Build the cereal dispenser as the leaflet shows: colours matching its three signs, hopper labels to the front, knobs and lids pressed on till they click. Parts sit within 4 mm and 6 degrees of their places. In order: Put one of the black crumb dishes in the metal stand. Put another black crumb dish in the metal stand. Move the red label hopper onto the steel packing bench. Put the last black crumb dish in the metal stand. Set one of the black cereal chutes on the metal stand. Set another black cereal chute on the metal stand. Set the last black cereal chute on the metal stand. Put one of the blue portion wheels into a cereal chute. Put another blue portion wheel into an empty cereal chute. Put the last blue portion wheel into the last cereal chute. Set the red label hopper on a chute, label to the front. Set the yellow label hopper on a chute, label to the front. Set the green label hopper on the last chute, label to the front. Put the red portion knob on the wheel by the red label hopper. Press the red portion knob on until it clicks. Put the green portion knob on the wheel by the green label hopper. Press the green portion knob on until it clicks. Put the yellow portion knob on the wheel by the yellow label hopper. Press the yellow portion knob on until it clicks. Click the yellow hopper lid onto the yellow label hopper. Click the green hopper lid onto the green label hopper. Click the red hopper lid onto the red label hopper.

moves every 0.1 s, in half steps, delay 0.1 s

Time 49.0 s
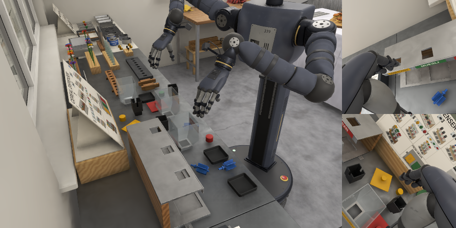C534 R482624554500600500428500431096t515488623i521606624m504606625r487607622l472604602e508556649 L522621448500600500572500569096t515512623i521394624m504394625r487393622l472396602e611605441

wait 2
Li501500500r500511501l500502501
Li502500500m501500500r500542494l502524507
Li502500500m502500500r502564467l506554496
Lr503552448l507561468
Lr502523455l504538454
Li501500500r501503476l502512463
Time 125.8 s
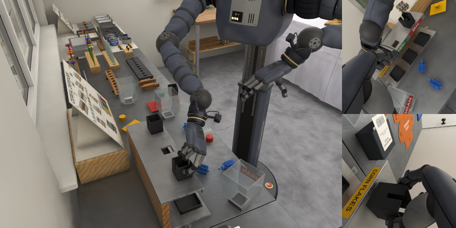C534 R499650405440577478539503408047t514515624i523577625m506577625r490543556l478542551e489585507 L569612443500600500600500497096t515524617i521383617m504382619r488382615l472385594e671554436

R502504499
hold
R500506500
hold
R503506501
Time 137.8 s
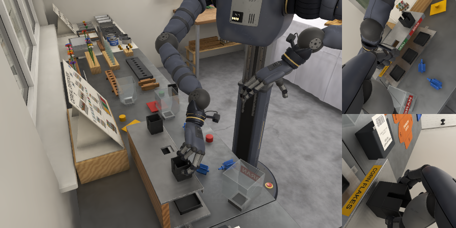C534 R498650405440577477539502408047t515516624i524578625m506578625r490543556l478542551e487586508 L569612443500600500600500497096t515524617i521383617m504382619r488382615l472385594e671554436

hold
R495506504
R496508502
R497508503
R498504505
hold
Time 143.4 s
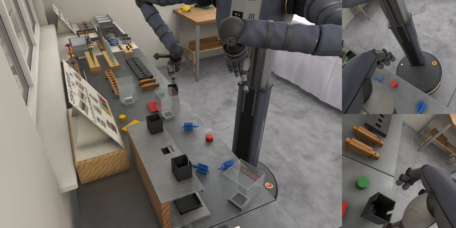C534 R490667594501600501482499598072t515503624i523591625m506590625r490540566l478539560e458565606 L553599446521597486480490402096t515524617i521383617m504382619r488382615l472385594e611558417

R500512500
hold
hold
hold
R500500500
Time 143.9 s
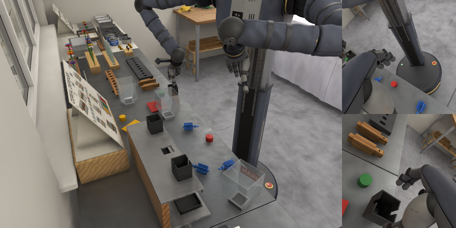C534 R490670595500600501481499598072t515503624i523591625m506590625r490540566l478539560e458566605 L553599446521597486480490402096t515524617i521383617m504382619r488382615l472385594e611558417

R500516500t500506500i500495500m500495500
R499544498497500499500
R499554498t500506500i500495500m500495500
R500542500t500505500i500495500m500495500
R502524499t500505500i500495500m500495500
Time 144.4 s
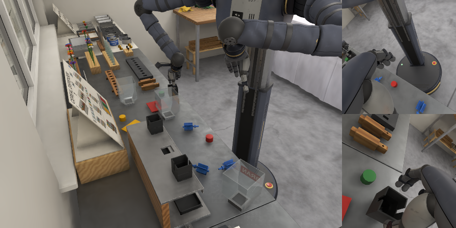C534 R490679594500600500481500598061t515509624i523585625m506585625r490540566l478539560e457572600 L553599446521597486480490402096t515524617i521383617m504382619r488382615l472385594e611558417

R502510499t500504500i500495500m500495500
R500502500t500504500i500495500m500495500
Rt500504500i500495500m500495500
Rt500504500i500495500m500495500
Rt500501500i500499500m500499500
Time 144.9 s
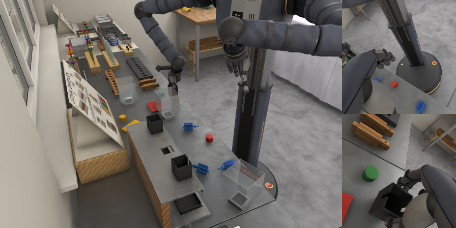C534 R490681594501600500482500598049t515513624i523578626m506578626r490540566l478539560e457573600 L553599446521597486480490402096t515524617i521383617m504382619r488382615l472385594e611558417

Rt500508499i500498499m500497499r500500499l501500499
Rt501515498i500495499m500495498r500500497l501500497
Rt501519497i499492499m500492498
Rt501517497r500500497
R502486499500502500500t501518497i499490499m500490498r500500497l501501497
R503464497500504500500
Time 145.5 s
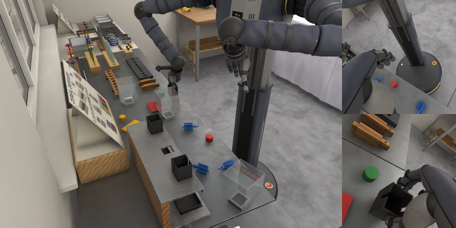C534 R490681594501600500482500598047t515516624i523578625m506578625r490540563l479539557e457573600 L553599446521597486480490402096t515524617i521383617m504382619r488382615l472385594e611558417

R514444477500516500500r500500497
R532432449498536501500r500500497l500500498
R548432425498552501500
R556444408500558500500r500501497l500500498
R557456396499560498500
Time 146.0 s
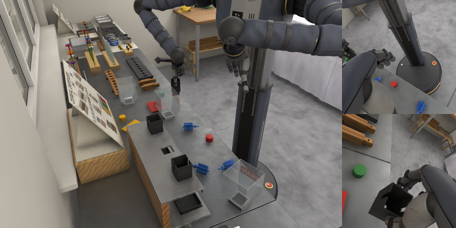C534 R498665582500600499511501599047t515516624i523577625m506578625r490540559l479540553e456569600 L553599446521597486480490402096t515524617i521383617m504382619r488382615l472385594e611558417

R555464391497562499500
R552466388497562499500r499501499l500501499
R548468385497562497500e489516439
R539470385497560497500
R526470380497560497500r500502499l500501499
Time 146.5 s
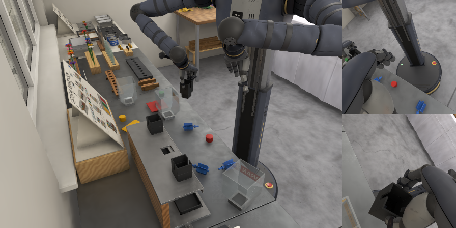C534 R511655553500600497562502578047t515516624i523577625m506577625r490541557l478541551e453574585 L553599446521597486480490402096t515524617i521383617m504382619r488382615l472385594e611558417

R512470377497562497500
R496470375497562497500
R483470376497562499500
R477470377496560500500
R472470377496560500500e496494465
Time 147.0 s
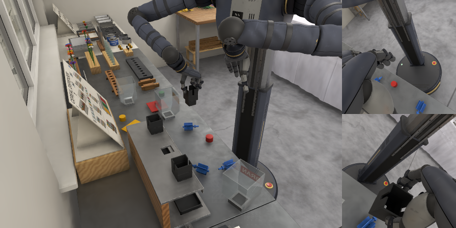C534 R511647520499600496594502533047t515516624i523577625m506577625r490543556l478542551e452575574 L553599446521597486480490402096t515524617i521383617m504382619r488382615l472385594e611558417

R469470378495560498500e497492462
R469470378495560498500
R467470379497560497500
R467470379497558497500
R467470379495558498500
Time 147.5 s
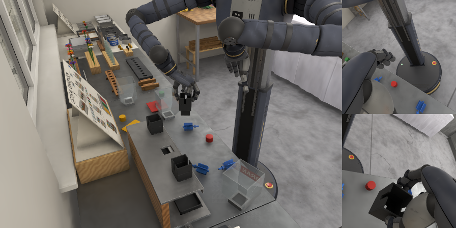C534 R503639488499600494598500479047t515516624i523577625m506577625r490543556l478542551e452575563 L553599446521597486480490402096t515524617i521383617m504382619r488382615l472385594e611558417

R464472378495560498500e504492448
R462474379495562498500
R460476382495562498500
R458480388495560498500
R458490394495558498500
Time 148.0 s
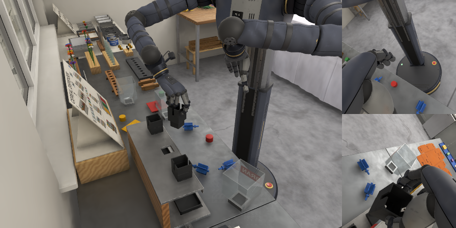C534 R493631456498600492572496431047t515516624i523577625m506577625r490543556l478542551e454573548 L553599446521597486480490402096t515524617i521383617m504382619r488382615l472385594e611558417

R461506406495556498500e516500447
R469524429496546500500
R479542457496532500500
R490542482498516501500
R497524497
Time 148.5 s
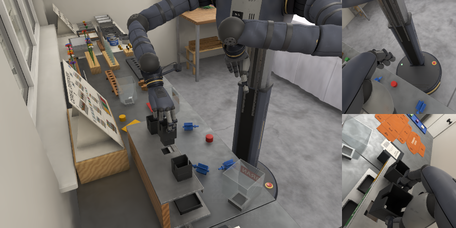C534 R486636437497600491539492408047t515516624i523577625m506577625r490543556l478542551e458576539 L553599445521597486480491402096t515524617i521383617m504382619r488382615l472385594e611558417

R498506501
hold
hold
hold
hold
R500504500500502500500
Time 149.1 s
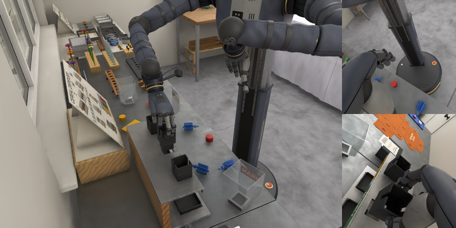C534 R485638437496599490538493408047t515516624i523577625m506577625r490543556l478542551e458577539 L553599446521597486480490402096t515524617i521383617m504382619r488382615l472385594e611558417

R502508499
R502512499
R502512499499500503500
R503510501
R503508501500500500500
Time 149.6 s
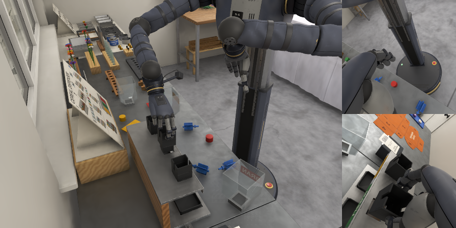C534 R485641437495599490537493408047t515516624i523577625m506577625r490543556l478542551e459578539 L553599446521597486480490402096t515524617i521383617m504382619r488382615l472385594e611558417

R502506504502500499500
R499504503505500498500
R497506499507500497500
R497506493509500496500
R497508493509500496500
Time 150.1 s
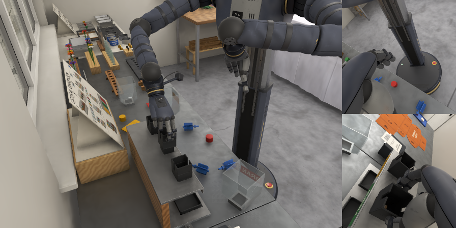C534 R486643437497600494537496407047t515516624i523577625m507578625r490543556l478542551e460578536 L553599446521597486480490402096t515524617i521383617m504382619r488382615l472385594e611558417

R498508496505500498500
R499510498
R500510500502500499500
R499510498
R499512498
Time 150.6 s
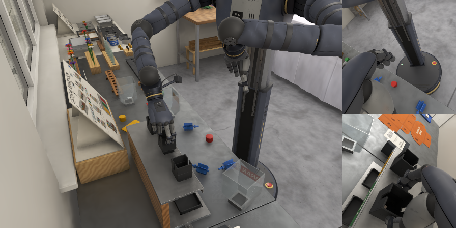C534 R485645436499600498537499407047t515516624i523577625m507578625r490543556l478542551e461579534 L553599446521597486480490402096t515524617i521383617m504382619r488382615l472385594e611558417

R499512498502500499500
R499512498
R499510498
R500510500t502518497m499491498
hold
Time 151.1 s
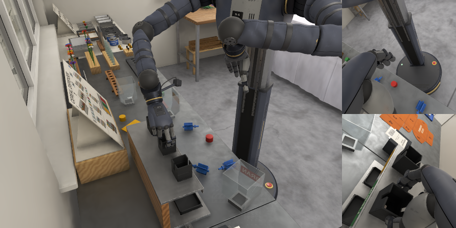C534 R485648435500600499537499407047t515516624i523577625m507577625r490543556l478542551e463581533 L553599446521597486480490402096t515524617i521383617m504382619r488382615l472385594e611558417

hold
R500504500502500499500
hold
hold
hold
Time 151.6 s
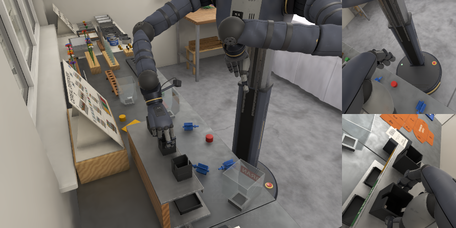C534 R485648435500600500537500407047t515515624i523577625m506577625r490543556l478542551e463581533 L553599446521597486480490402096t515524617i521383617m504382619r488382615l472385594e611558417

Lt500498501i499502502m500509502r500502501
Lt501495503i497506504m500538499r499522504l500510507
Lt502492505i495509506m501561480r500563489l503543512
Lt502491505i495509505m502560462r502572461l506569492
Lt500493503m502536460r503549450l507562461
Lm501513478r502517462l506532457
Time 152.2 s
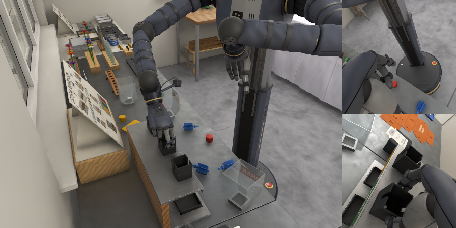C534 R485648435500600500537500407047t515515624i523577625m506577625r490543556l478542551e463581533 L553599446521597486480490402076t516514622i515393623m506453586r489458582l477455589e611558417

Ll502506472
Li500499500m500501495
Ll500500496
Rt501517498i500492499 Lt499497501i500501501
R500502500t501508499i500496499m500496499 L498522501500508500500t499499500i500501500e494502501
